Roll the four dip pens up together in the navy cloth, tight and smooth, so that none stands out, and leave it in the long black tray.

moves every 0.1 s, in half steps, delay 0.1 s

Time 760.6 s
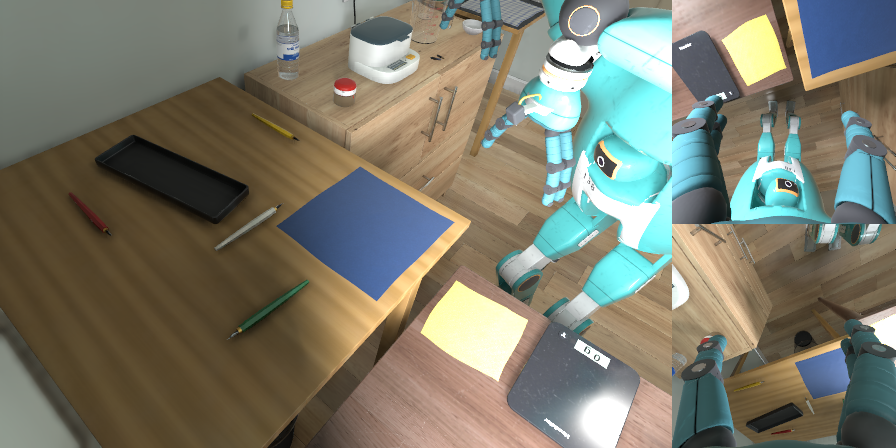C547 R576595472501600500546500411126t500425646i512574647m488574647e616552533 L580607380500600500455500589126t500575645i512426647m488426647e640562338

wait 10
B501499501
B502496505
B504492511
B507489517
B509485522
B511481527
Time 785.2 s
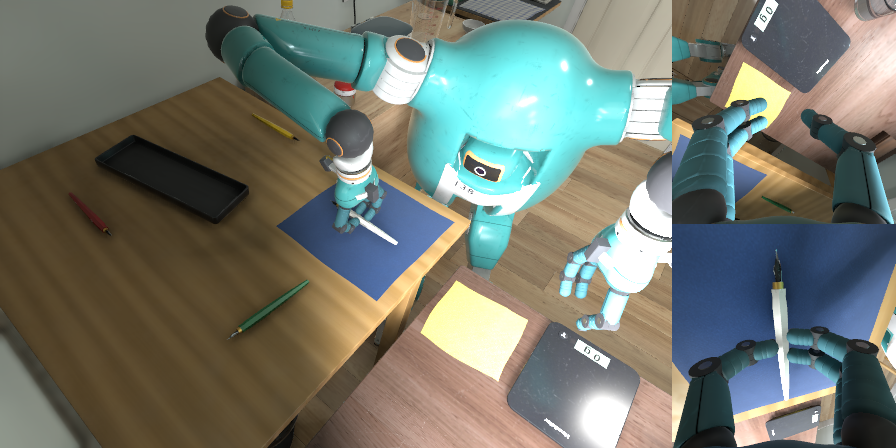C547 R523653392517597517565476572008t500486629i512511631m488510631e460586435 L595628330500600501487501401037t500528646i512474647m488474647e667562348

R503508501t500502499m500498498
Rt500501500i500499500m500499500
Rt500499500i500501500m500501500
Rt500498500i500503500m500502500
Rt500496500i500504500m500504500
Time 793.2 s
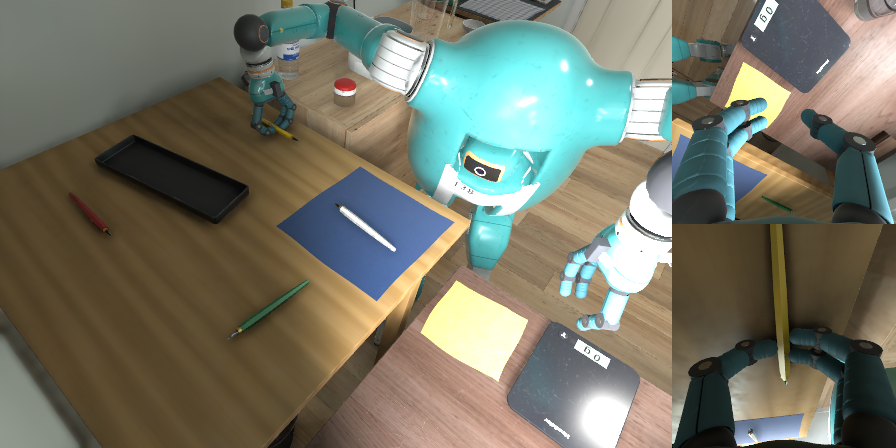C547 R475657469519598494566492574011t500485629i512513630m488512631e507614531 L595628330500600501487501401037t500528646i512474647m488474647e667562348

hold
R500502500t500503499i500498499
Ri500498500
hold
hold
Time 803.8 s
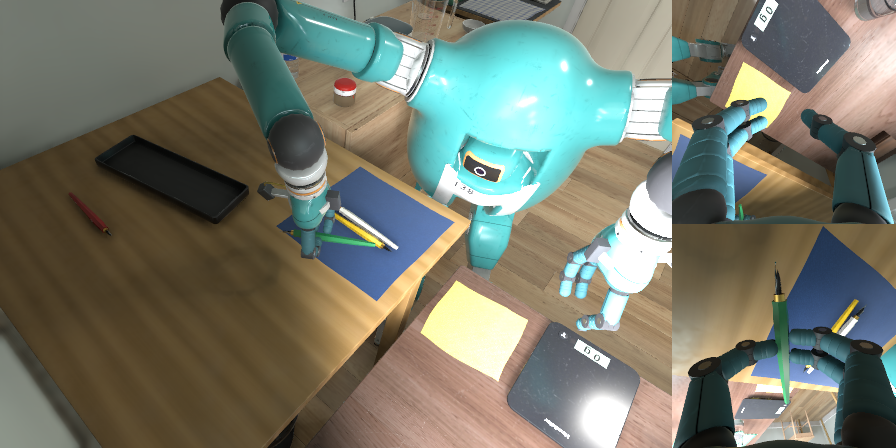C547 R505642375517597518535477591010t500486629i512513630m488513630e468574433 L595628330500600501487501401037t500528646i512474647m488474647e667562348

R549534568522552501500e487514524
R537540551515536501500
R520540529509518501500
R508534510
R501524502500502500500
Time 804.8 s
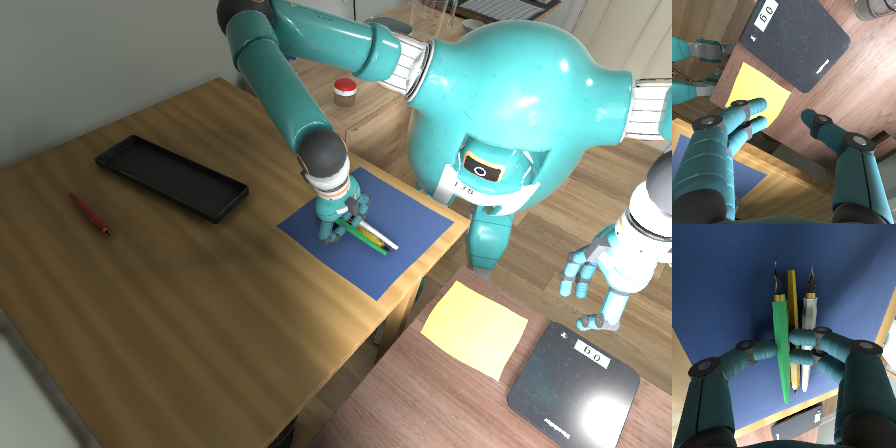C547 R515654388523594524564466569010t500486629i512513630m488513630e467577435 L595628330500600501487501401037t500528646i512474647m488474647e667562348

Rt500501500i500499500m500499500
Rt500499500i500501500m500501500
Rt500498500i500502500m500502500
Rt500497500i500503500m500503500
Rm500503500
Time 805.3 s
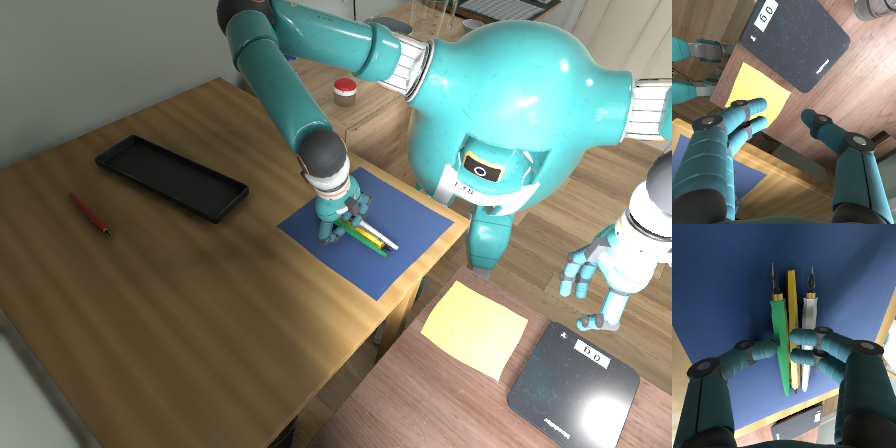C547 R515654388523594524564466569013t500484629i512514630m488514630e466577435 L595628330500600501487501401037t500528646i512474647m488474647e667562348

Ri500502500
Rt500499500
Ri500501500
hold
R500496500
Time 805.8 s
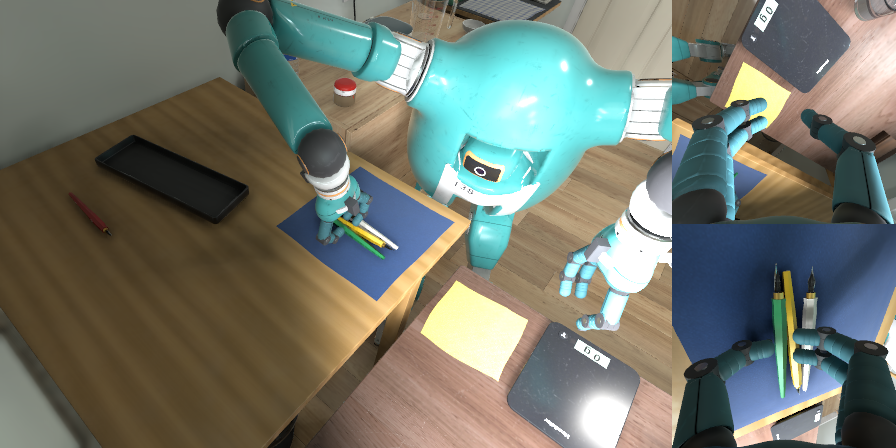C547 R515654388523594524564466569018t500482629i512517630m488516630e466577435 L595628330500600501487501401037t500528646i512474647m488474647e667562348

R500492500m500501500
R500484500
R500466500497500503500
R502446499492500507500
R503420503479500520500
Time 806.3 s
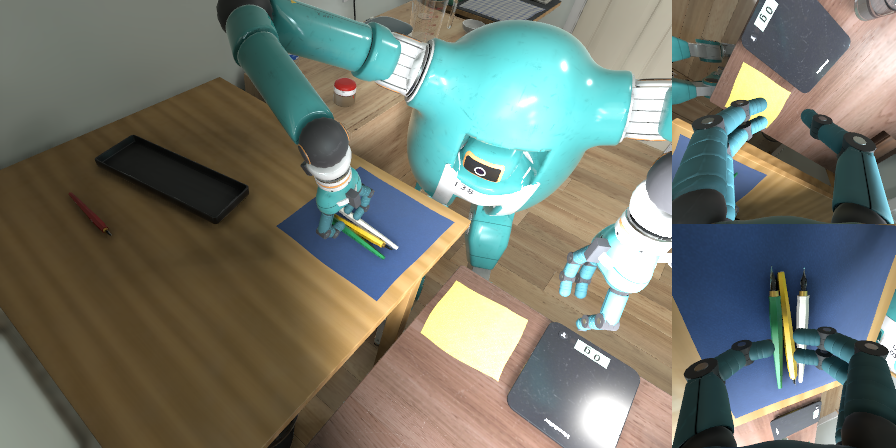C547 R515648388522595522565469569018t500482629i512517630m488517630e466576437 L595629329500600501487501401037t500528646i512474647m488474647e667562348

R504404505468498530500
R506416504470498529500
R503444503479500520500
R500472500489500510500
hold
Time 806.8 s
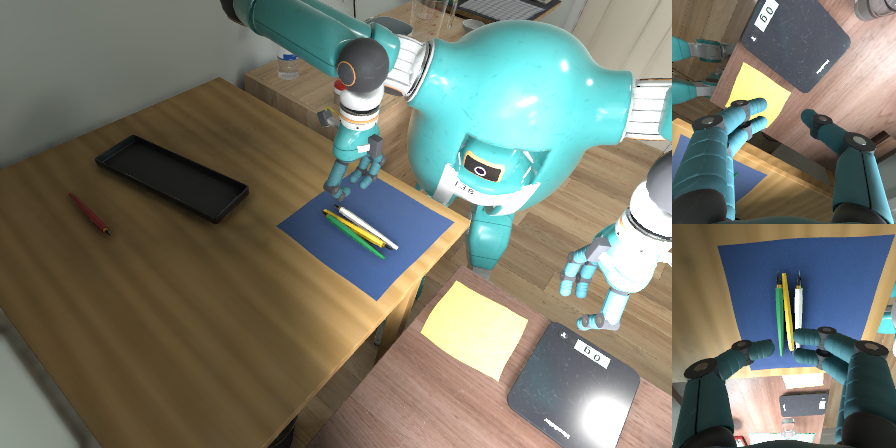C547 R515629389500600499568500573018t500482629i512517630m488517630e466572445 L595629330500600501487501401037t500528646i512474647m488474647e667562348

hold
hold
hold
R499500498
R497500497
R492500496499502503500
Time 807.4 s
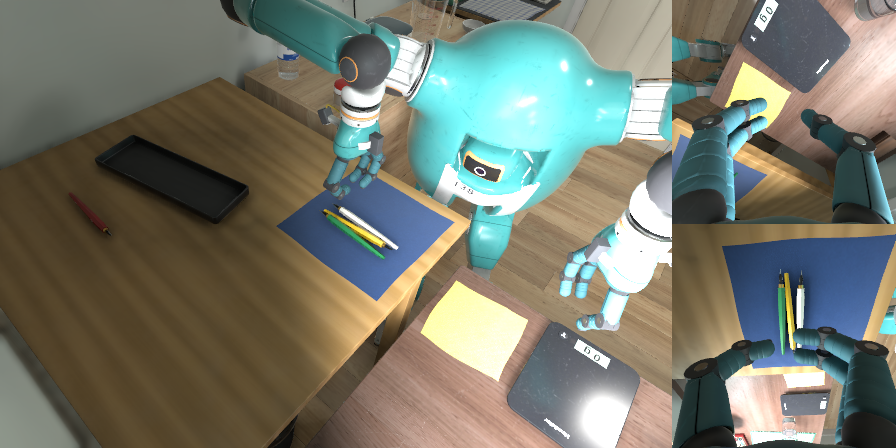C547 R514629388500600499568500574018t500482629i512517630m488517630e466572445 L595628330500600501487501401037t500528646i512474647m488474647e667562348

R490498495
R487496494
R484496491499500503500
R480496490
R477496489497502503500e501496508
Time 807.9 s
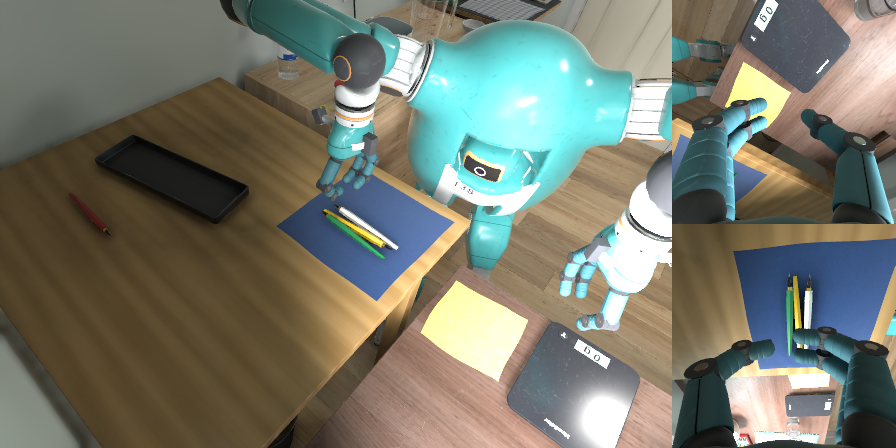C547 R511628386498600498568502573018t500482629i512517630m488517630e466572445 L595628330500600501487501401037t500528646i512474647m488474647e667562348

R475496489497502503500e501494510
R473494488497502503500e501494510
R468494488497502503500e501498508
R464492487497502503500e501496510
R461492486498502505500e501494510
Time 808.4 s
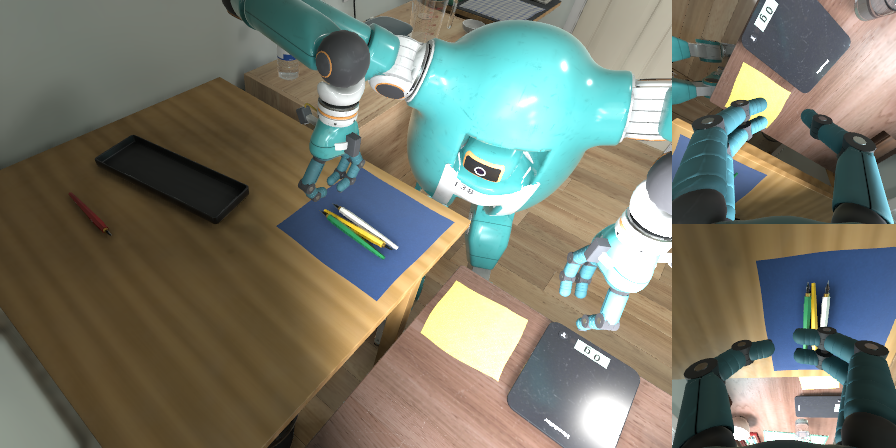C547 R503627383496600496570506572018t500482629i512517630m488517630e466571448 L595629330500600501487501401037t500528646i512474647m488474647e667562348

R459490486496504506500e501498508
R456492488e499500511
R454492488497504503500e498500513
R449490488496504506500e498500513
R448490490496504506500e498500513
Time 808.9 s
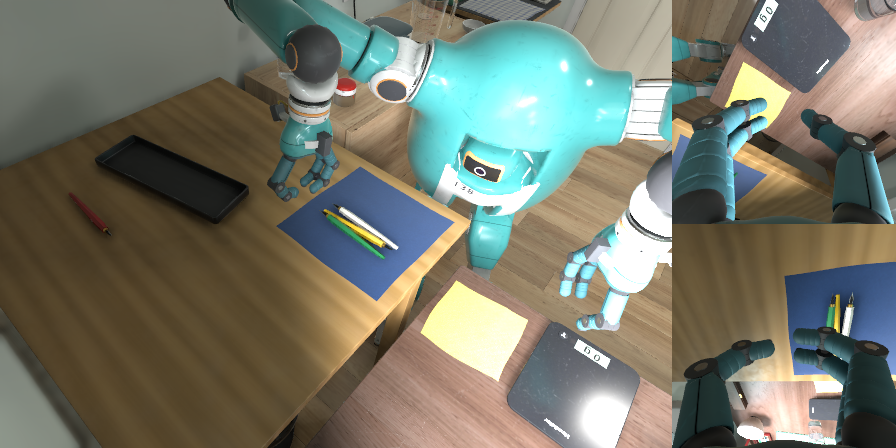C547 R491624379492599493571511569018t500482629i512517630m488517630e466571451 L595628330500600501487501401037t500528646i512474647m488474647e667562348

R446490491497504503500e498502513
R445490494497504503500e498502513
R444492496497504503500e498504511
R444492496497504503500e498504511
R442494499e499504509
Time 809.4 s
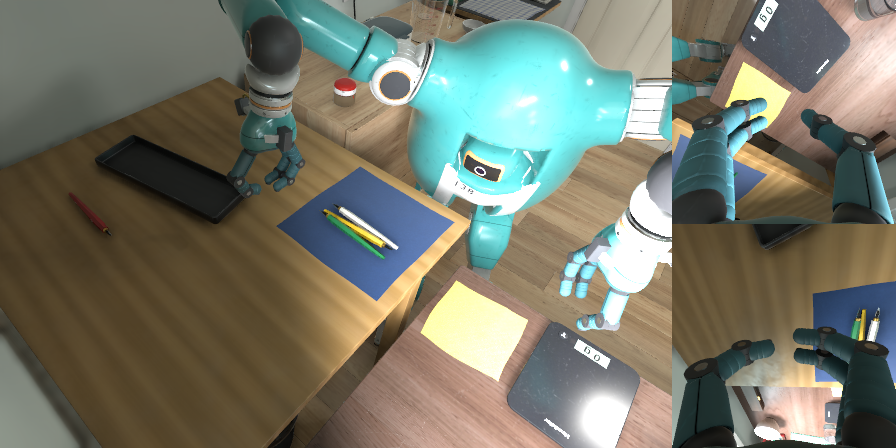C547 R476622377490599490573514566018t500482629i512517630m488517630e465572455 L595628330500600501487501401037t500528646i512474647m488474647e667561348

R441494501499502503500e497506510
R442496503499504503500e497506510
R442498505499504503500e497506510
R442500505e496508508
R447500506501502502500e496510506
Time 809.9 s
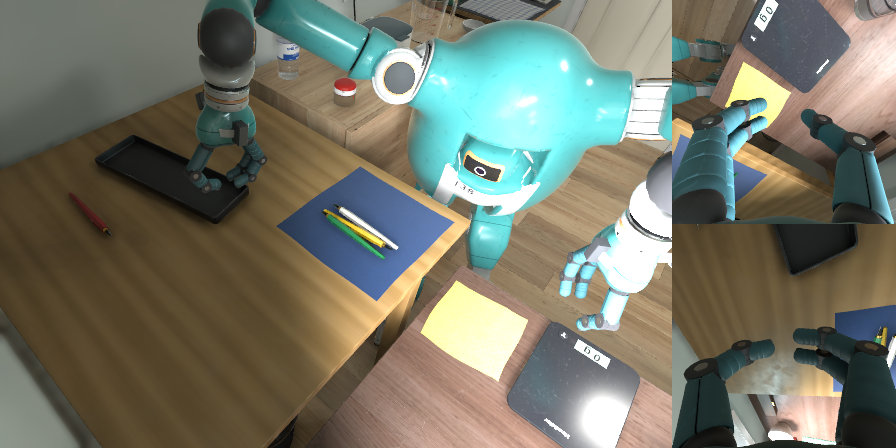C547 R462621377488599490574516565018t500482629i512517630m488517630e464573457 L595628330500600501487501401037t500528646i512474647m488474647e667562348

R448504507501502502500e496510506
R448506509e496510506
R451506511e495510504
R453508510503500501500e496512501
R455508511e496510499
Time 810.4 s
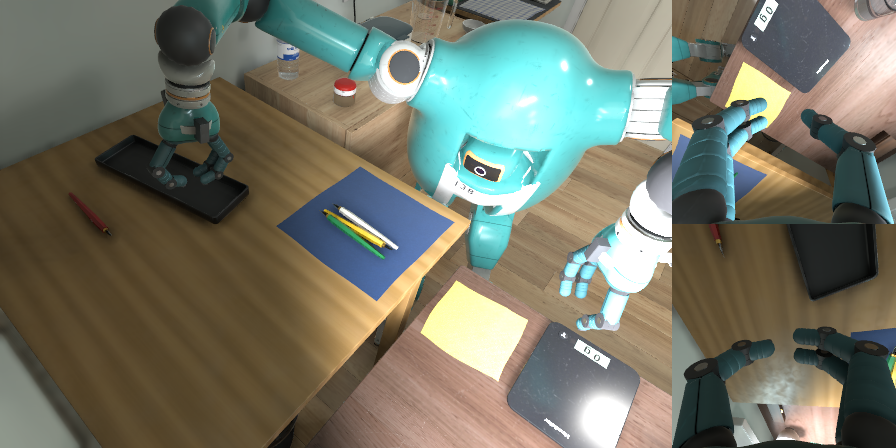C547 R447623379488599490575516565018t500482629i512517630m488517630e463576458 L595629330500600501487501401037t500528646i512474647m488474647e667562348

R458512512e496510499
R460508512502498499500
R462512513504498501500
R466510512504498501500
R468510511504498501500
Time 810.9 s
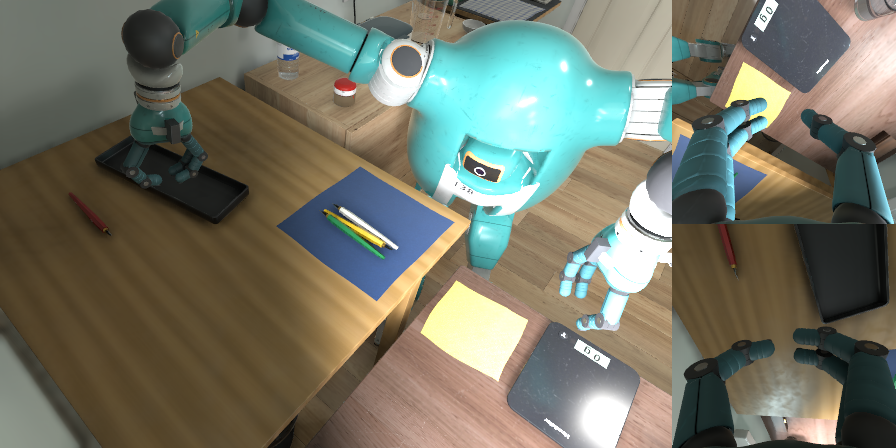C547 R437625382488599493574514566018t500482629i512517630m488517630e462578458 L595628330500600501487501401037t500528646i512474647m488474647e667562348

R470510510e492510496
R472512510504498501500e494512496
R472512510504496501500
R474512511
R478508510504498501500
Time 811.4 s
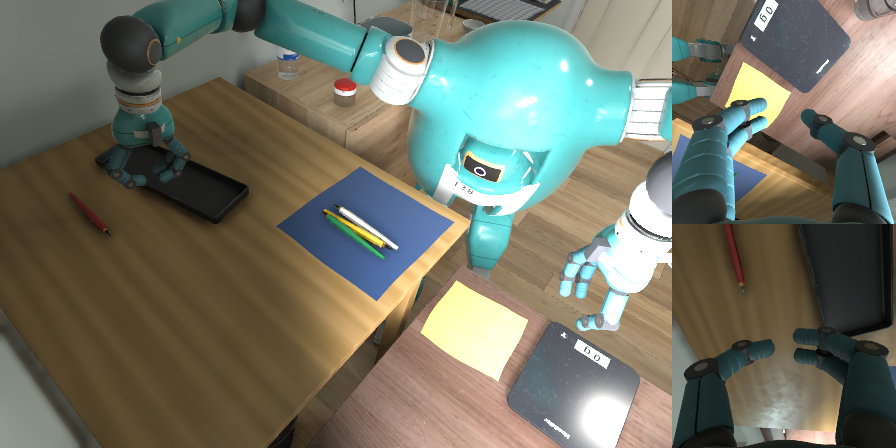C547 R430628384488599496572512568018t500482629i512517630m488517630e462580457 L595629329500600501487501401037t500528646i512474647m488474647e667562348

R480506509504498501500
R482506508
R484506510503498501500
R486506509503496501500
R487506506504496501500
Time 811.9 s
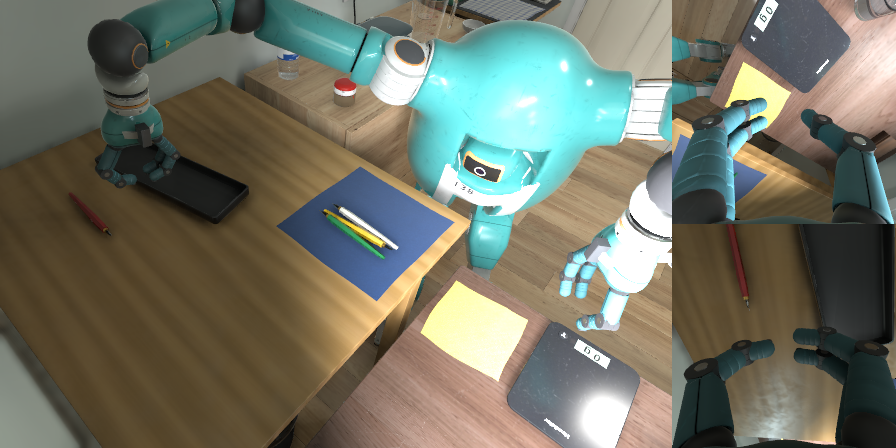C547 R425630387487599499570510570018t500482629i512517630m488517630e461580457 L595628330500600501487501401037t500528646i512474647m488474647e667562348

R489504506
R491502505
R491502505
R493502504502500499500
R496502501503498501500
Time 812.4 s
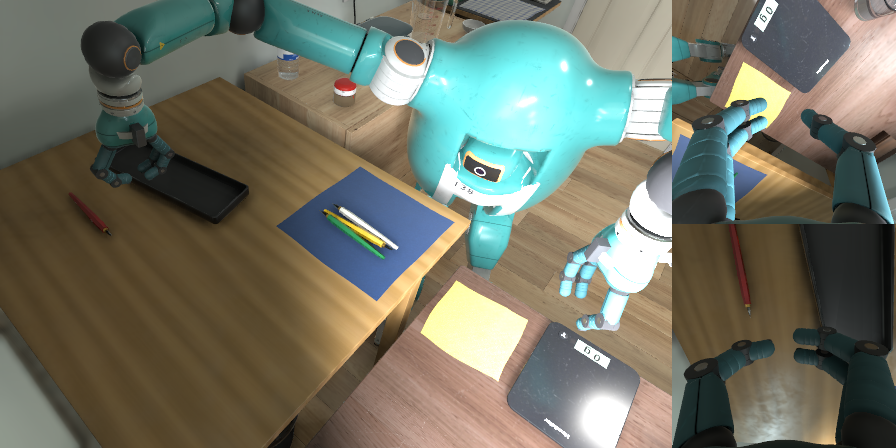C547 R422630388487599500570509571018t500482629i512517630m488517630e461581456 L595628330500600501487501401037t500528646i512474647m488474647e667562348

hold
R500500500500500500500
hold
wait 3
R500498500
R498496501
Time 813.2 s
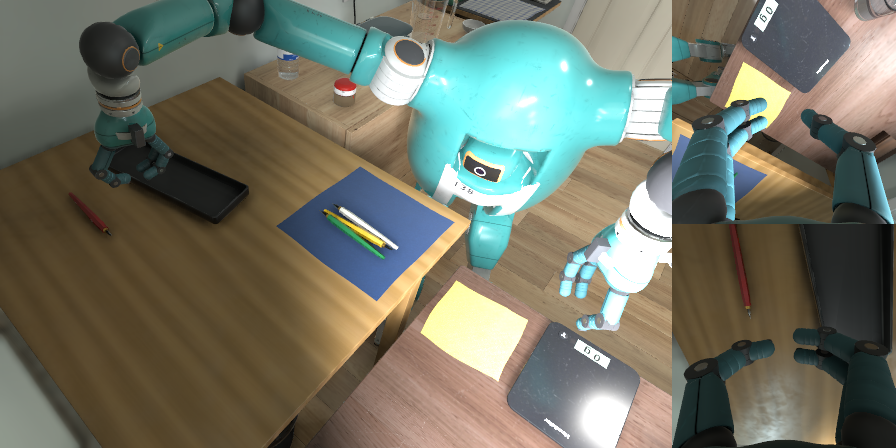C547 R422630388487599501569508571018t500482629i512517630m488517630e461581456 L595628330500600501487501401037t500528646i512474647m488474647e667562348

R498496501
R500498500
hold
hold
R483508500t500497500i500503500m500503500
R462518500i500504500
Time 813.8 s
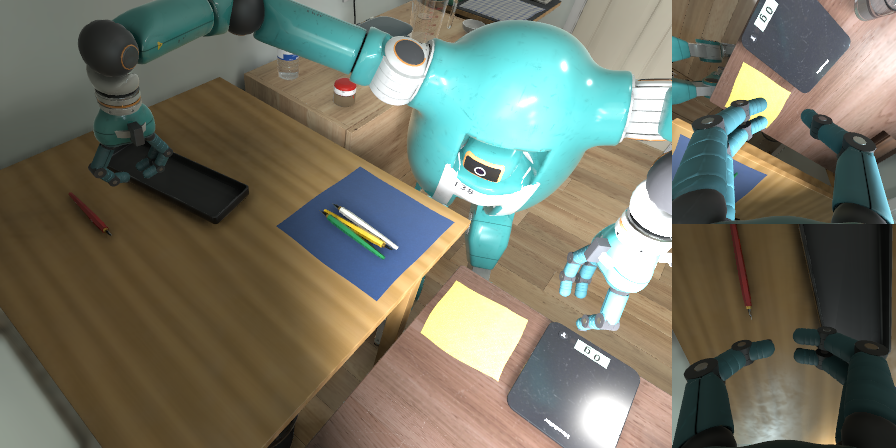C547 R422630388487599501569508572018t500482629i512517630m488517630e461581455 L595628330500600501487501401037t500528646i512474647m488474647e667562348

R430536501501500502500t500497500
R408548502
R404550503
R412546503
R424540501501498504500
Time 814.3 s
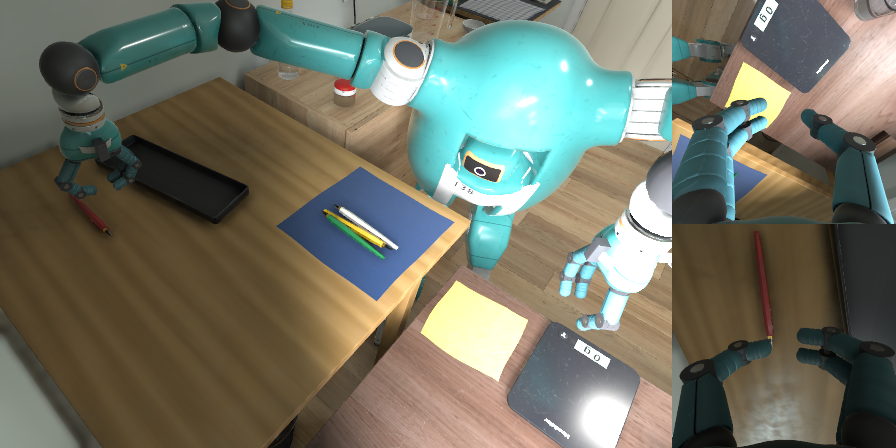C547 R401641388488599501570508571025t500479629i512521630m488520630e459588441 L595629330500600501487501401037t500528646i512474647m488474647e667562348

R445532500
R466522501
R484510501
hold
hold
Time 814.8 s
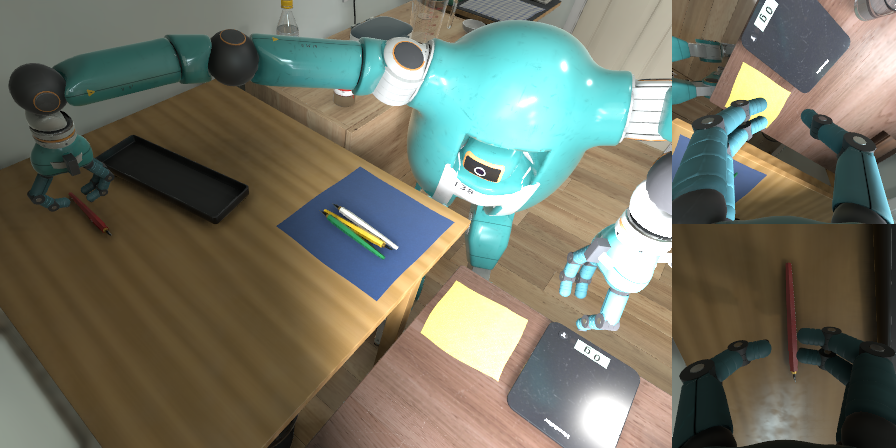C547 R391647388487599501569508572025t500479629i512521630m488520630e460593430 L595628330500600501487501401037t500528646i512474647m488474647e667562348

hold
hold
R500502500
R502504499
R502504499
hold
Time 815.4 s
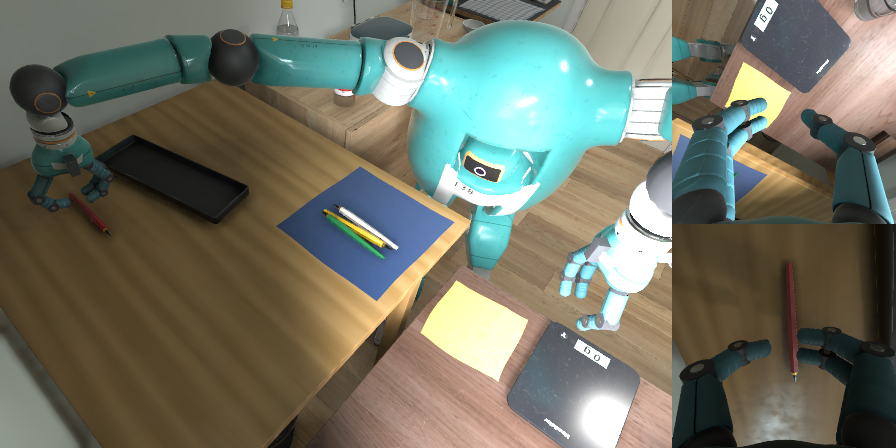C547 R391648388487599501569508572025t500479629i512521630m488520630e460593431 L595628330500600501487501401037t500528646i512474647m488474647e667562348

hold
hold
R504510499499500498500
R508520497499500496500
R510524499498498494500
R510526499
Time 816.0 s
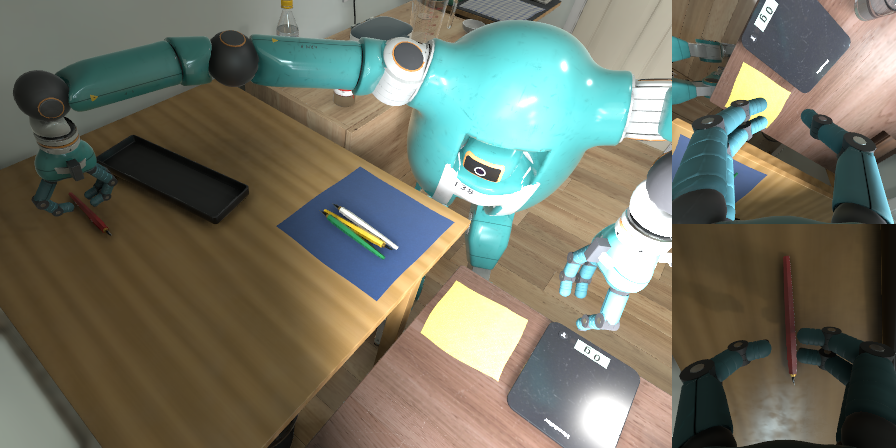C547 R393651387489599501569507572025t500479629i512521630m488520630e460594432 L595629330500600501487501401037t500528646i512474647m488474647e667562348

R506526498
R502524499499500498500
R500518500
R500514500
R500508500
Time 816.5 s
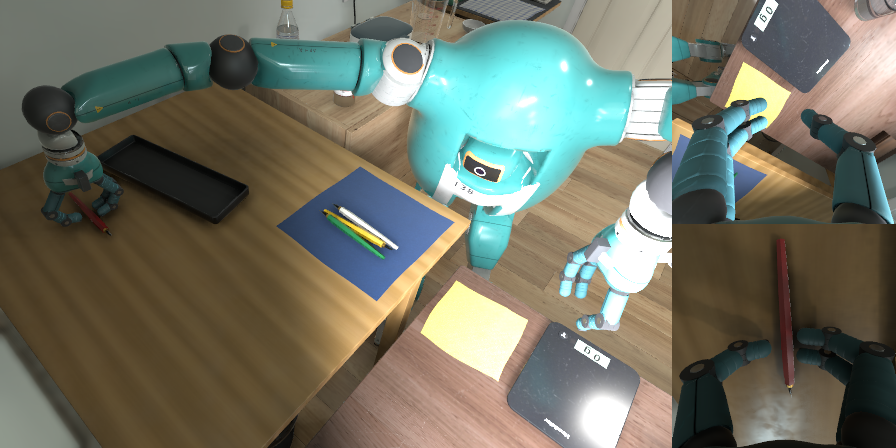C547 R393657387490600500569507572025t500479629i512521630m488520630e459596432 L595629330500600501487501401037t500528646i512474647m488474647e667562348

R500504500t500505500i500497500m500497500
R500502500t500506500i500495500m500496500
Rm500496500
Rt500503500i500495500m500496500
Rt500502500i500495500m500496500
